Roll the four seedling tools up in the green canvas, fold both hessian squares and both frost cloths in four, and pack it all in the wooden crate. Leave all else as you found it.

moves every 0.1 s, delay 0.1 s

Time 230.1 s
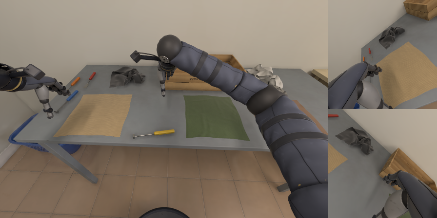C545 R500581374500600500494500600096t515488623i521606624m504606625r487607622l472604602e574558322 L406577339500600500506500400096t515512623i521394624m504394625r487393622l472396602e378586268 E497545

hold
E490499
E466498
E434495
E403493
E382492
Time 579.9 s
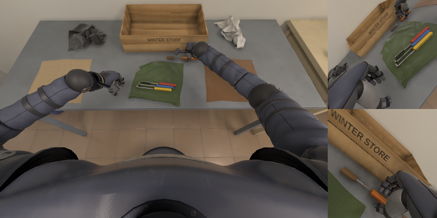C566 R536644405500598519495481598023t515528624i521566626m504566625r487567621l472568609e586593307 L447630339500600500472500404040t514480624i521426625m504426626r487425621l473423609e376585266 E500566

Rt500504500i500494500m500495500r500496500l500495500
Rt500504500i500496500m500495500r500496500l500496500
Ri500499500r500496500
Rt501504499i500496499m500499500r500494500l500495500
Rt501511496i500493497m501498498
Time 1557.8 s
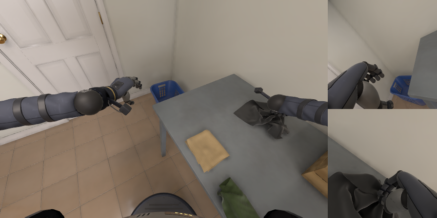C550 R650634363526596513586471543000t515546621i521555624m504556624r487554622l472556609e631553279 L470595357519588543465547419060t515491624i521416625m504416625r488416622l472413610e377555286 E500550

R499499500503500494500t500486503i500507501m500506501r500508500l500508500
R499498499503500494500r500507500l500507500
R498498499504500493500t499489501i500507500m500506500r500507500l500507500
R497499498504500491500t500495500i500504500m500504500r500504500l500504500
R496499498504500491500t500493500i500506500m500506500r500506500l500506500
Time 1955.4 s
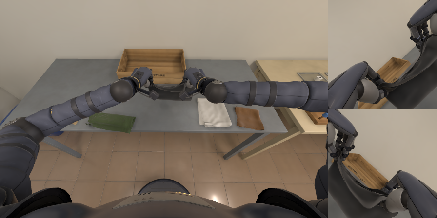C555 R526606368486588545474453584000t515537625i519552626m505551626r488547622l473549609e615556301 L485606368515588544472547416000t514464625i518450626m504450626r487453622l473451610e397588295 E500555

hold
hold
hold
hold
hold
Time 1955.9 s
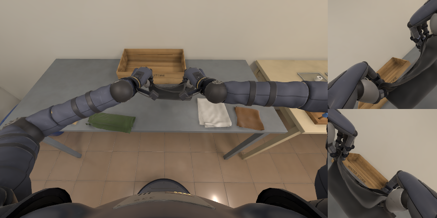C555 R526606368486588545474453584000t515537625i519552626m505551626r488547622l473549609e615556300 L485606368515588545472547416000t514464625i518450626m504450626r487453622l473451610e397588295 E500555

hold
hold
hold
hold
hold
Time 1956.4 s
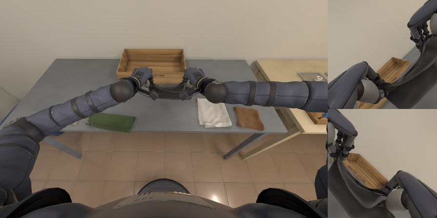C555 R526606368486588545474453584000t515537625i519552626m505551626r488547622l473549609e615557300 L485606368515588545472547416000t514464625i518450625m504450626r487453622l473451610e397588295 E500555

hold
hold
hold
hold
hold
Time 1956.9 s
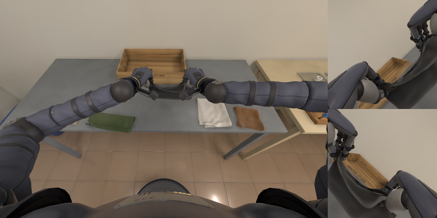C555 R526606368486588545474453584000t515537625i519552626m505551626r488547622l473549609e615557300 L485606368515588545472547416000t514464625i518450626m504450626r487453622l473451610e397588295 E500555

hold
hold
hold
hold
hold
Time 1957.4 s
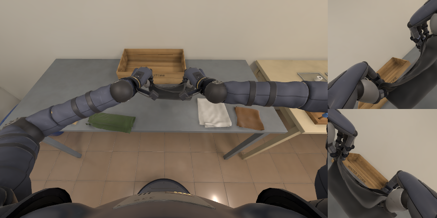C555 R526606368486588545474453584000t515537625i519552626m505551626r488547622l473549609e615557300 L485606368515588545472547416000t514464625i518450626m504450626r487453622l473451610e397588295 E500555

L500499500
R500499500e500498501 Le500500502
Re501499500 L500499500e500503503
Re501503500 Le500505503
Re502505499 Le500506504
